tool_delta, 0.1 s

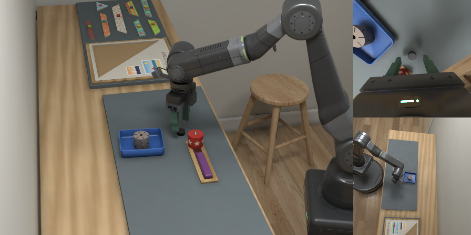R 26 988 1517, 0 100 1, 46 -1 89, 60. Camera 1047, 1 54 84, 100 -1 0

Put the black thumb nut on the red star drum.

R500500509500500500478
